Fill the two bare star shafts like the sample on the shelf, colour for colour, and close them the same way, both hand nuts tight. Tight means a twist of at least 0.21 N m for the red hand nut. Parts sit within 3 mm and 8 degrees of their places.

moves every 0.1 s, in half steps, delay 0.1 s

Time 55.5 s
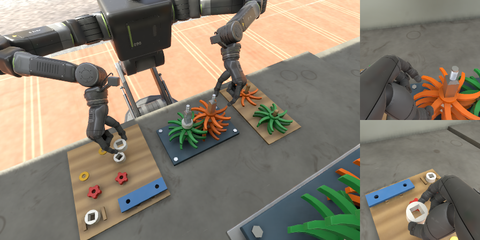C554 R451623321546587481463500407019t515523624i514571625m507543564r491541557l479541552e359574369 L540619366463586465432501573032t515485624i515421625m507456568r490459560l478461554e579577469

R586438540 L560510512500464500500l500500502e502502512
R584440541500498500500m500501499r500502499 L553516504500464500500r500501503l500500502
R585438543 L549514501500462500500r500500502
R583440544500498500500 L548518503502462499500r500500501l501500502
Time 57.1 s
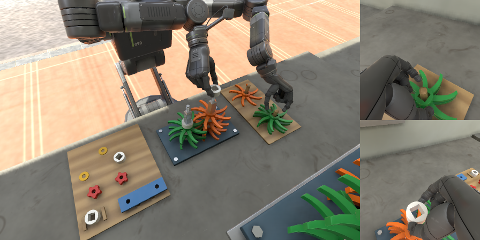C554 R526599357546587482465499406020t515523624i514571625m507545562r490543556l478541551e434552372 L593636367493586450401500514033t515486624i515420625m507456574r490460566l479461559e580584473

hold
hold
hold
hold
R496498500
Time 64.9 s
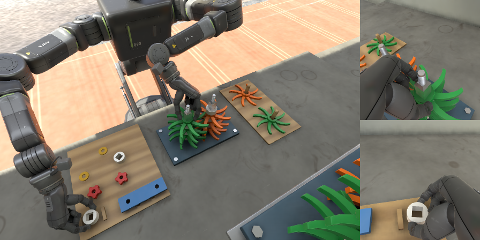C554 R430647272550587498496500400020t515522624i515571625m507544570r490540562l479540556e366587363 L504622346497586449400500507022t516479624i515428625m507455563r489457556l478458551e540569421

R538442539498496501500m500500497l500500498 L503476525i501498500
R550450552500496500500m500500497r500501497l500501498e496466506 L505460547t500506500i500495500m500501502r500501501l500501501
R556456558500494500500e500468504 L506460579t499506500i499494500m500501506r500501502l500500503
R559456559500494500500m500501497l500501498e501472504 L508468602m500502507r500502506l501502505
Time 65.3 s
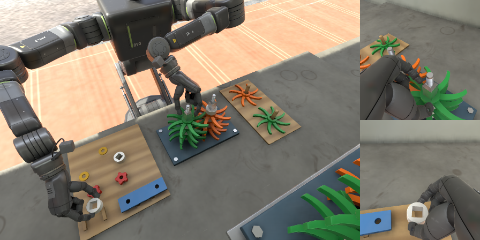C554 R437635279550587499499500400020t515522624i515571625m507544566r490541558l479540553e364580365 L504618350497586449400500507027t517481624i516424625m507455563r490457556l478458551e543567423

R556460558500494500500r499501499 L521474606t499502500m500501507r500501504l501501503
R556456558500494500500 L536474602t499501500m500500505r501503504l501502505e551482556
R556458558500492500500 L559478589m500499504r501502503e560486569
R558458557500492500500t502520495r500501499l500501500 L580482575500502500500r500501503e574496588
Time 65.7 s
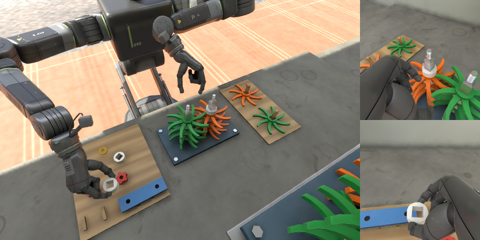C554 R449627291550587501503500400020t515522624i515571625m507545563r490542557l478541551e364574366 L509612371497586449400500507033t516486624i515420625m507457572r490460562l478460556e553562433

R555462556501494502500 L591498560503512501500e583514606
R558456557500494500500 L592506551502524499500r500499501l500500501e588530625
R558454557500494500500 L579514541500534500500r500499501e574542628
R556456558500494500500 L566522533500538500500r500499501e557550622
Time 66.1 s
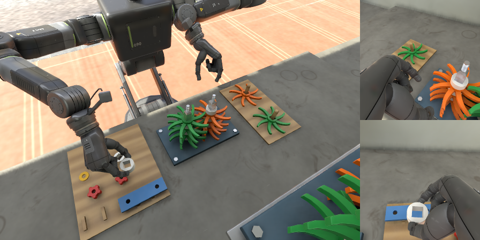C554 R461619302550587503508499400020t515522624i515571625m507545563r490543556l478542551e367569366 L526611384492586449401500516033t515486624i515420625m507456574r490461564l479461559e570564455

R554460557502494499500 L554526524502538499500r500500501e543548614
R555458556502494499500 L548526520499538498500
R555460556500494500500 L546528521499540498500
R555458556500492500500 L546528521500540500500
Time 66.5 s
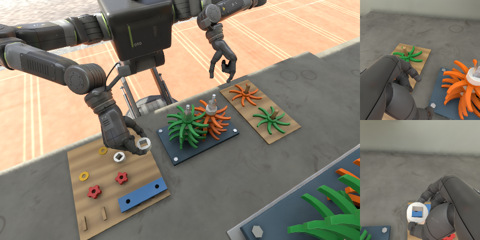C554 R473610314550587506512500401020t515522624i515571625m507545563r490543556l478542551e372564365 L538617390478586454410500543033t515486624i515420625m507456574r490460566l478461560e580574480

R556458558 L551532521502538499500
R554464557500494500500e541466502 L556534524500538500500
R557468560 L568542528500538500500
R557474560500496500500 L577546533499532498500
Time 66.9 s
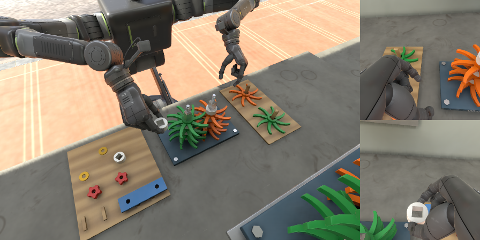C554 R485602326549587508516500401020t515522624i515571625m507545563r490543556l478542551e379558365 L549624395466586463425499567033t515486624i515420625m507456574r490460566l478461560e581584501

R559484561500496500500 L583552537499522498500
R559490559 L583554537500514500500
R550498554 L573548534
R540502545e543482505 L559538527499502498500
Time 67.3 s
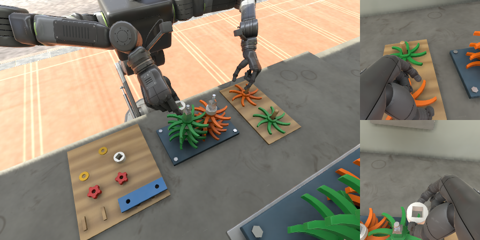C554 R498598339549587509518500402020t515522624i515571625m507545563r490543556l478542551e390552365 L566635402460586469438499579033t515486624i515420625m507456574r490460566l478461560e578590515

R523502526 L532520516
hold
hold
L496496500
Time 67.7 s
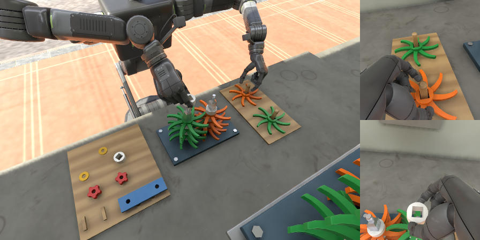C554 R504599345549587509519500402020t515522624i515571625m507545563r490543556l478542551e396550366 L575641406460586469439500579033t515486624i515420625m507456574r490460566l478461560e576591519

hold
hold
R496498501
R496498500 L496498500
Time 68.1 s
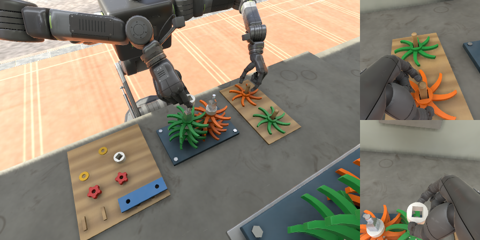C554 R504599345549587509519500402020t515522624i515571625m507545563r490543556l478542551e396550366 L574641406460586469439500579033t515486624i515420625m507456574r490460566l478461560e576591519

hold
R496498500
hold
hold
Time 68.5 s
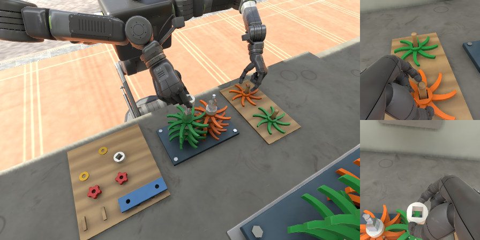C554 R504599345549587509519500402020t515522624i515571625m507545563r490543556l478542551e396550366 L574641406460586469439500579033t515486624i515420625m507456574r490460566l478461560e576591519

R498522501 L503516490
R499546503499498498500 L508534482
R498552501 L505540485
R496544501 L502534495t500497500i500503500
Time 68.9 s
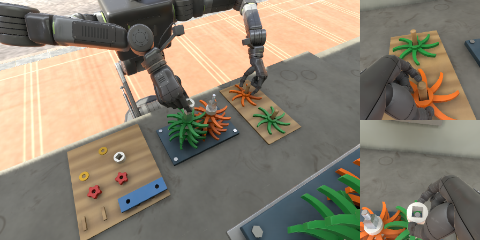C554 R504606345549587509519500402020t515522624i515571625m507545563r490543556l478542551e396552365 L575646403460586469439500579033t515486624i515420625m507456574r490460566l478461560e577591516

R496540501500500500500 L498520501t500492500i500508500
R497540503 Lt500488500i500512500
R498540501 Lt500497500i500503500
R498536501t502515497i502486497e511514494 Lt500492498i501507498m500500498r500499498l500499498
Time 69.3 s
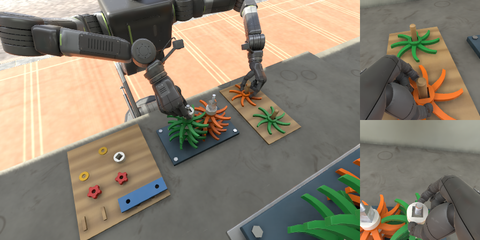C554 R504615345549587509520499402020t515522624i515571625m507545563r490543556l478542551e397557362 L576650403460586469439500579023t516480625i515428626m507456574r490460566l478461560e578592515

R498522501t501505499i501495499e506504498 Lt501486496i502514496m500500497r500500497l501500497
Rt500499500i500501500 Lt501483496i502516496m500500497r500500497l501499497
Rt500499500 Lt501481496i502518496m500500497r500500497l501499497
Rt500498500i500501500 Lm500500497r500500497
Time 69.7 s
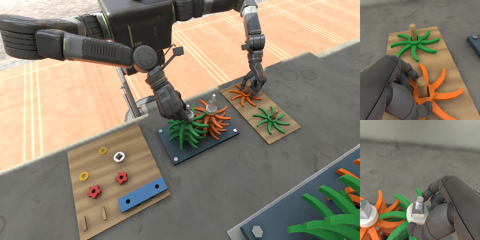C554 R504619345549587509519500402023t515521624i515573625m507545563r490543556l478542551e398558362 L576650403460586469439500579021t516478624i516429625m507456571r490460563l479460556e578592515

Rt500498500i500502500 Li502518496m500500497r500500497l500500498
Rt500494500i500506500m500499502r500499501l500499501 L498498501i502519495m500500497r500500497l500500498
Rt500494500i500506500m500499506r500497503l500500503
Rm500498507r500498506l500499504 Lm500500497r500499498l500499498
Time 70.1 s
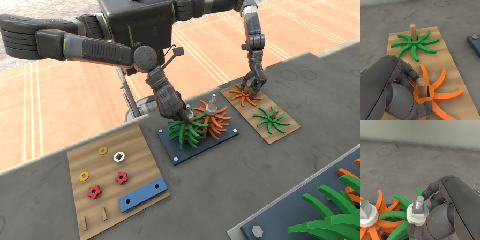C554 R504619345549587509519500402029t515517624i515577625m507544564r490542557l478542552e398558362 L576650403460586469439500579020t516478624i515429625m507456567r491460559l479460554e578592515

Rm500499507l501498506
Rm499500505r500500503l501498504 L498494501m500500497r499499498l500499498
Rm499501504r500500502l500500502 L498476501
R496494501r500500502l500500502 L498454501
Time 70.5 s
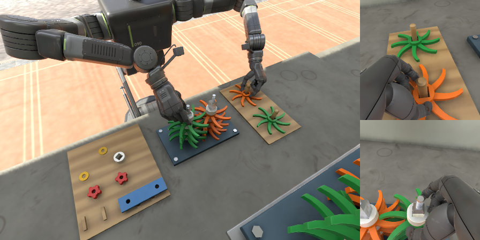C554 R504619345549587509519500402032t515514624i515580625m506543572r490540563l478540558e398558362 L576649403460586469439500579020t516478624i515429625m507456564r490459557l478459551e578592515

R494470500m500500501r500500502 L496432501m500499499r500498499
R491446499r500500502 L496420500
R491432499r500500502l501499501 L494416496
R489430500 L488418492
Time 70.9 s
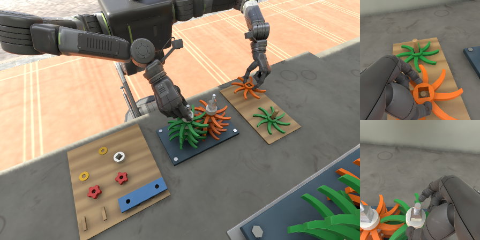C554 R503612345549587509520500402033t515514624i515580625m506544574r490540565l478540559e396556363 L576635403460586469439500579021t516478624i515429625m507455562r490457556l478458551e577591516

R473434497 L474422478e510480475
R452444492 L461428464e514474458
R425470488 L449432455e515468449
R406502482 L446436452
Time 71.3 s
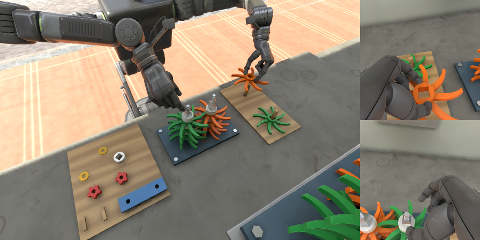C554 R496599344549587509519499402033t515514624i515580625m506543574r490540566l479539560e390551366 L570620397460586469439500579021t516478624i515429625m507455562r490457556l478458551e579587512

R402530477e410532511 L445434450
R409550475 L445436450
R419560473500498500500 L445440450
R423568471 L443446447
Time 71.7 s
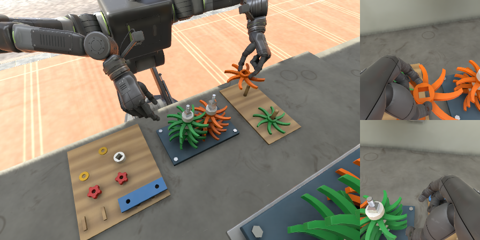C554 R476606338549586509520499402033t515514624i515580625m506543574r490540566l479539560e371558368 L558606387460587469439500579021t516478624i515429625m507455562r490457556l478458551e580579499

R425570471 L438452442
R425570471 L435462441e489458425
R425570471500498500500e441548525 L432474440
R423570471 L432486438
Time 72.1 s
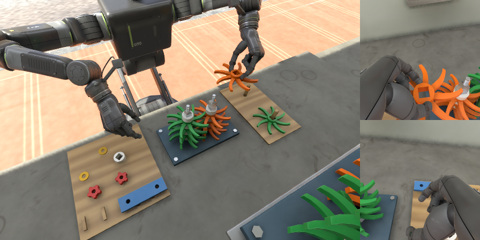C554 R461622332549586510520500402033t515514624i515580625m506543574r490540566l479539560e357570371 L545598374460587470439500579021t516478624i515429625m507455562r490457556l478458551e579571483

R425568471 L432496438
R427568472 L434502437
R435560475 L443502447
R447548479e474536521 L455502461e476484449
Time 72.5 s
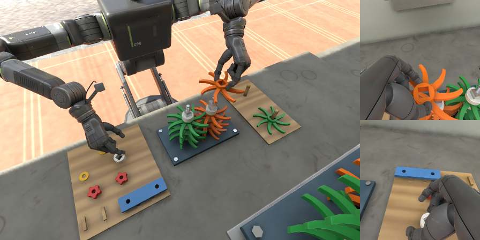C554 R445637326549586511521500402033t515514624i515580625m506543574r490540566l479539560e346580377 L531597360460587470439500579021t516478624i515429625m507455562r490457556l478458551e574565466

R470524490 L477500483e486490473
hold
R501496504 L503498503
R503496503
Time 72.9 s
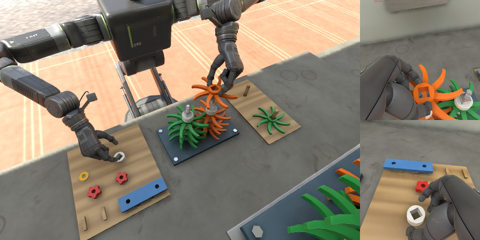C554 R439642323549586511521500402033t515514624i515580625m506543574r490540566l479539560e342585380 L526598356460587470439500579021t516478624i515429625m507455562r490457556l478458551e571563459

hold
hold
L501498504
hold
hold
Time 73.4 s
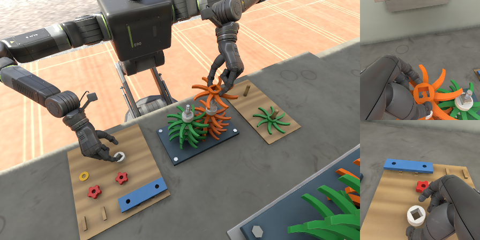C554 R439642323549586511521500402033t515514624i515580625m506543574r490540566l479539560e342585380 L526598356460587469439500579021t516478624i515429625m507455562r490457556l478458551e571563459

L503498503
hold
hold
R504516494 L500520506498496501500
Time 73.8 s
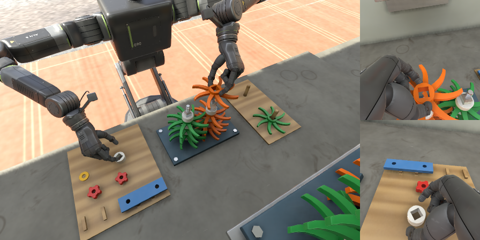C554 R439642323549586511521500402033t515514624i515580625m506543574r490540566l479539560e342585380 L527598356460587469439500579021t516478624i515429625m507455562r490457556l478458551e571564459

R508532486501502502500 L501542508496492501500
R507540489 L503552507
R505532496t500503500i500498500 L501544504
R501518502t500508500i500492500 L500540504e504516499
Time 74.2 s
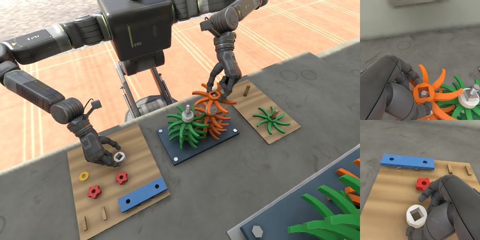C554 R440649321549587511520501402032t515514624i515580625m506543574r490540566l479539560e345586377 L527607357461586467436501577021t516478624i515429625m507455562r490457556l478458551e573567460

Rt500512500i500488500 L500540504e504514499
Rt500502500i500498500 L501538504e503516497
Rt500508499i500493499m500500498r500501498l500500498 L501536502t501486497i502514497e502516495
Rt501515497i502485497m500500497r500500497 L501522502t500495499i500505499
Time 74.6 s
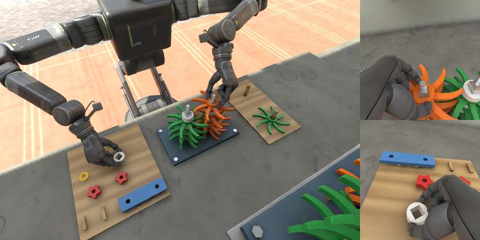C554 R440650321549587510520500402023t515520624i515573625m506543574r490540566l479539560e346586377 L527615357461586467436501577021t516478624i515429625m507455562r490457556l478458551e574570459

Rt501519496i502482496m500500497r500500497l501500497 L501506502t500501500i500499500
Rm500500497r500500497 Lt500501500i500499500
Rt502520495i502480495m500500497r500500497l501501497 Lt500502500i500499500
Rm500500497r500500497 Lt500502500i500498500
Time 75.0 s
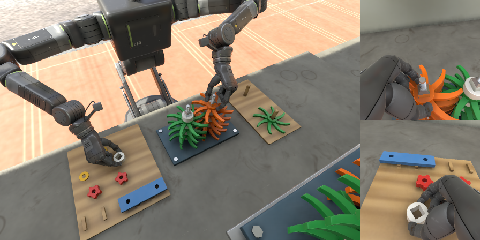C554 R440650321549587510520500402020t515522624i515571625m506543570r490540562l479539557e346586377 L527618357461586467436501577024t515480624i515427625m507455562r490457556l478458551e574572459

Rm500500497r500500497l500500498 Lt500506500i500494500m500501502r500501501l500501501
Rm500500497r500501497l500500498 Lt500506500i500494500m500501506r500501502l501502503
Lr500501505l501502505
Rm500500497r500501498l500501498 Lm500500506r500501504l500501503
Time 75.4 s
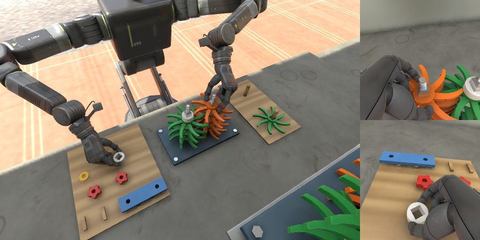C554 R440650321549587510520500402019t515522624i515571625m506544566r490541559l479540554e346586377 L527618357461586467436501577032t515485624i515421625m507456566r490458557l479460553e574572459

R501494502 Lm499500506r500501506l500500502
R501476502 Li500499500r500501505l500500502
R503452503m500501499r499501499l500501499 L501494504m500500503r500501504
R517434511500506500500 L502470506r500500502l500500502
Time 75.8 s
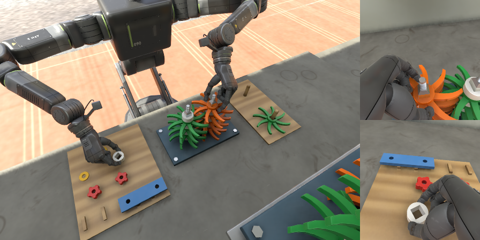C554 R440647321549587510520500402019t515523624i515571625m506544563r490541557l479541552e345585377 L527618357461586467436501577033t515486624i515420625m506456573r490460564l478461557e574572459

R534426517500512500500 L505446507
R552426525498516501500m500501500r500501499 L507432506l500500502
R565428531500520500500 L510428509
R570432533500524500500e557456464 L523436528l501500501e504478533
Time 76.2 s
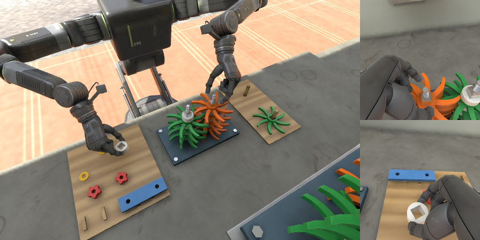C554 R448633324549587505511500401020t515523624i515571625m506545563r490542556l478541551e347582376 L528606358461586467436501577034t515487624i515420625m506456574r490460566l478461559e574568460

R570432533500524500500e568448464 L543452546500498500500e515488556
R571434535500524500500e573446466 L562484556501490502500e520506565
R571432535500524500500 L574510553501480502500e520516563
R570434533500524500500 L574532536500470500500
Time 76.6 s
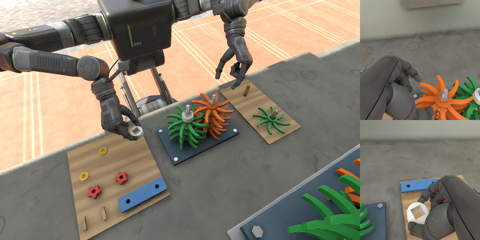C554 R463619331550587497493500400020t515523624i515571625m506545563r490543556l478541551e361572368 L538600367462586465432500574034t515487624i515420625m506456574r490460566l479461559e576566470

R570434531500524500500 L564538516500464500500
R570436533500522500500 L555542505502462499500
R573440534500520500500 L551542500502462499500
R577448535500518500500e604446503 L551542498501462497500
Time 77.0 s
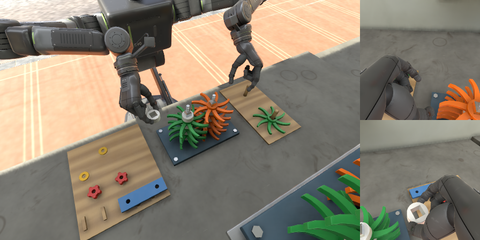C554 R479605337548587488476500403020t515523624i515571625m506545563r490543556l478541551e380560364 L552608370472586457416500554034t515487624i515420625m506456574r490460566l479461559e578570476

R580460536500516500500 L553542499501462497500
R583470539500512500500 L558548500502464499500
R588484540500506500500 L563556497500464500500
R590494539499504498500 L573562494500470500500e501518485
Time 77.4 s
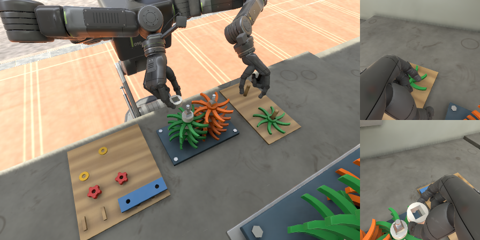C554 R497598345546587483466500406020t515523624i515571625m506545563r490543556l478541551e402550366 L565619369485586452404500529034t515487624i515420625m506456574r490460566l479461559e578573473

R588500540 L577564494502476499500e502522489
R586502540 L580562496502486499500e505530496
R583504537 L578564496499494498500e506536498
R571502531 L571554497e504530500
